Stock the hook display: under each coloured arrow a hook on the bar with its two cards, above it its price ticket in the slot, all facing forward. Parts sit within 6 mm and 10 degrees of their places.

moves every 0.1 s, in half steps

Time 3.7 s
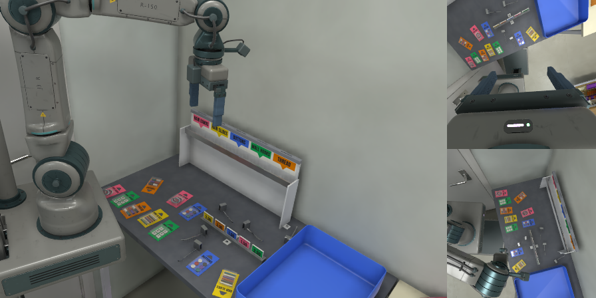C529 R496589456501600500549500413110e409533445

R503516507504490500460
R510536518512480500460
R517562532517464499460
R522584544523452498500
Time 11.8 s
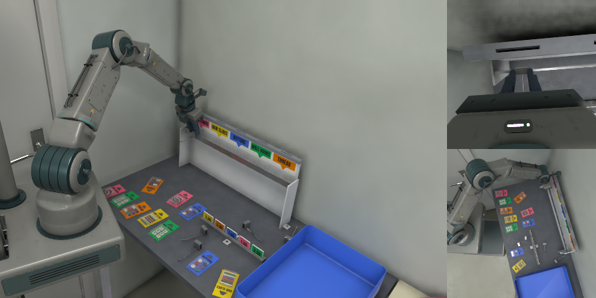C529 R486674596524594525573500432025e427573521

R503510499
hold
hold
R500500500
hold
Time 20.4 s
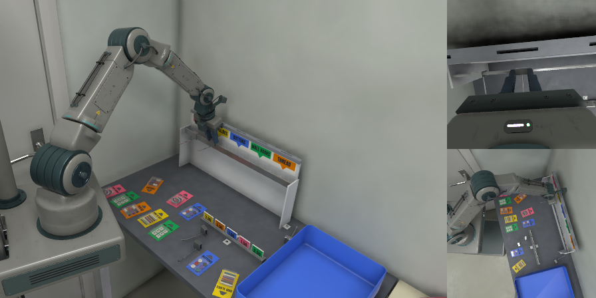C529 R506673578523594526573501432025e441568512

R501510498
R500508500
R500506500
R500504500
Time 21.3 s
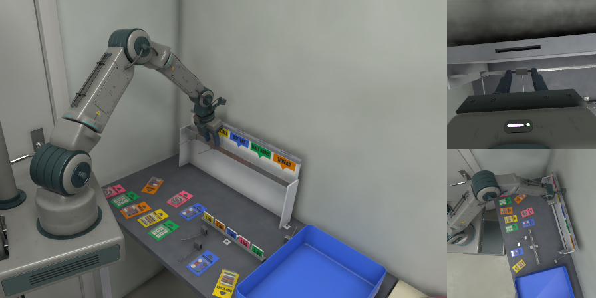C529 R506675578524594526573500432042e441568513

hold
R499494494
R496480488
R498474477500506500491
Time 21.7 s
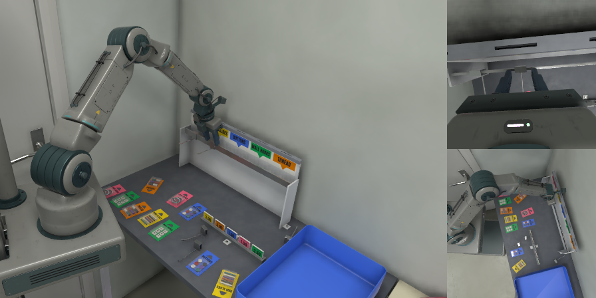C529 R505672576524594526572500431042e441567512

R506484461500514500500
R521506440501524503500
R541524420502536504500
R554536404503544502500
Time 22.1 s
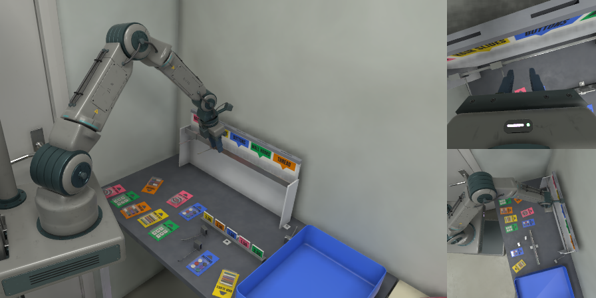C529 R512675562527594521556503417033e441564509

R560540398503546499500
R563540398504544498500
R566540400506544499500
R569538399506544499500
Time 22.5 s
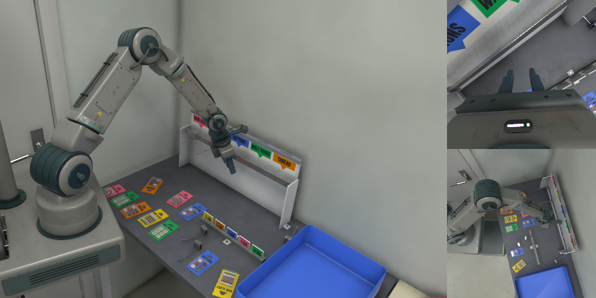C529 R527683540534593514525506403033e449566506

R570538400506542499500
R571536403505540496500
R573536404506540494500
R574534405508538495500
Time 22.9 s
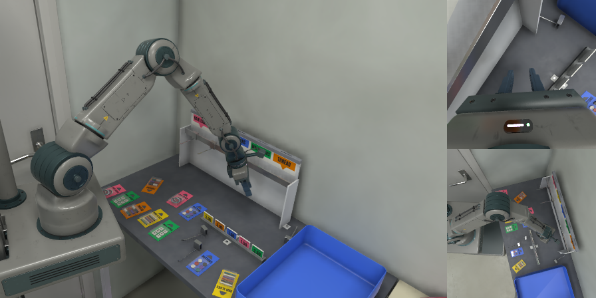C529 R543692518540592507494510401033e461571502

R578534407508536495500
R580534408508536495500
R580532408508536495500
R579538417507536493500
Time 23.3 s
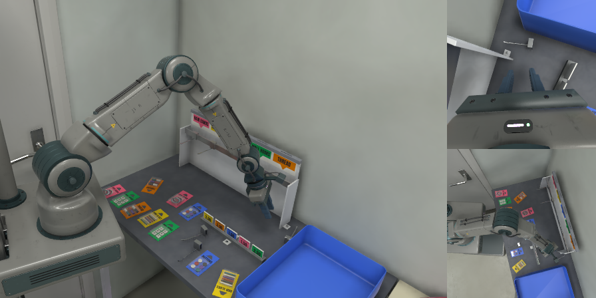C529 R561699498544590501468517407033e475579495

R576552430507534493500
R561556453507528493500
R541546476506520494500
R520528494502510497500
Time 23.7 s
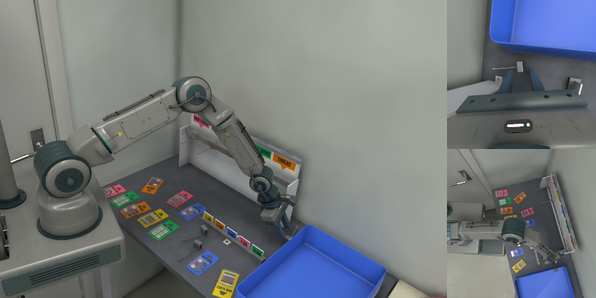C529 R572710490547588497451523416033e485592493

R507512500501504498500
hold
hold
hold
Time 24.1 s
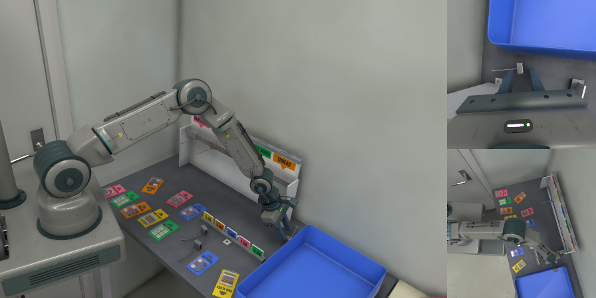C529 R573711490547588497451523416033e486594493

R505512503
R511524502500498500500
R514530500
R513526501500498500500
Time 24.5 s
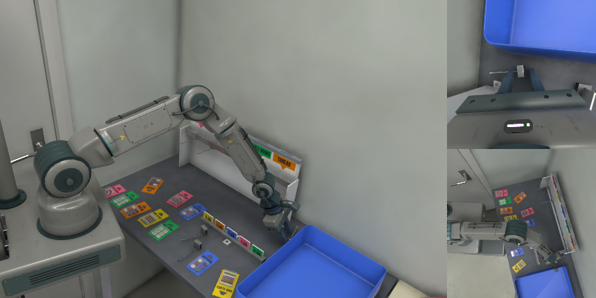C529 R575716490547588497452523416033e488599493

R508516503
R502504501500500500476
hold
R500498500
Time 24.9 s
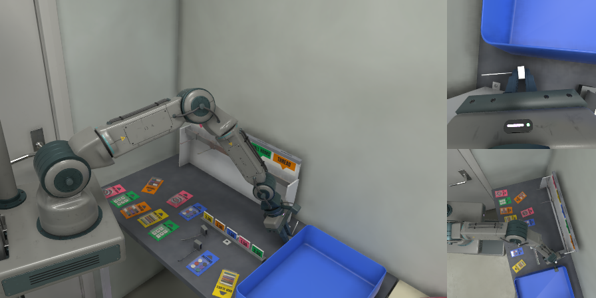C529 R576717490547588497452523415013e488601493

hold
R499498497
R493490493500498500496
R483480487499496502504
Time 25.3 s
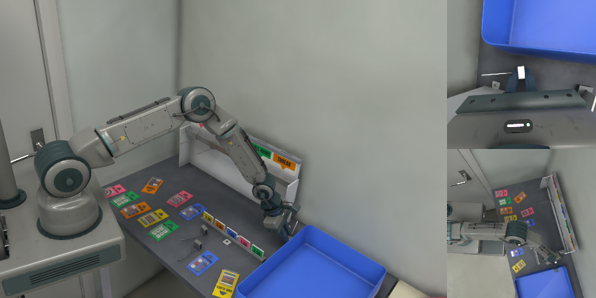C529 R575716489547588497453523415013e489599492

R473474478497488505500
R468472472492476509500
R467480470489458514500
R467490474487442517500e513464435
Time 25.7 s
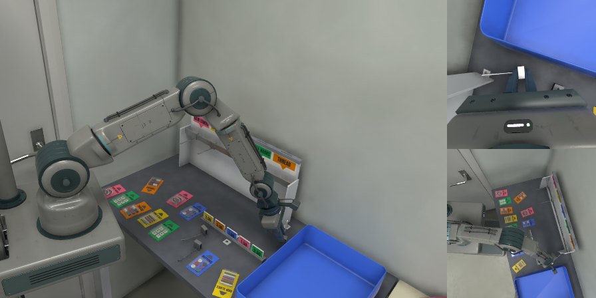C529 R568711483541591501473513405013e489589483

R466496483488432516500e515472429
R464498496491428514500
R463502510496428510500
R466504521500426504500
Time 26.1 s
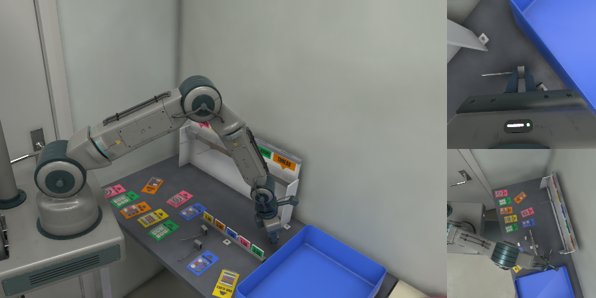C529 R560711483529595514526507404013e492584467

R464508534503426499500
R464508546506428494500
R465510551508432491500
R470510552509438489500
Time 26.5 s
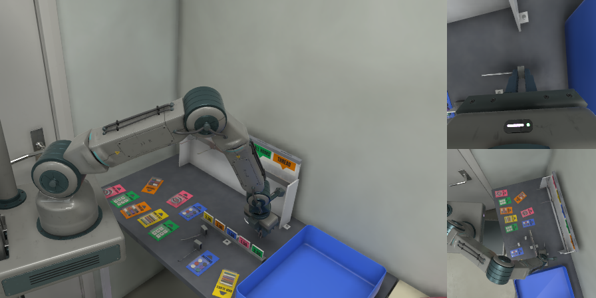C529 R553713492521593531572507431013e496586451

R479508541508454488500
R487506527505472492500
R493502515504488498500
R497502505501496498500
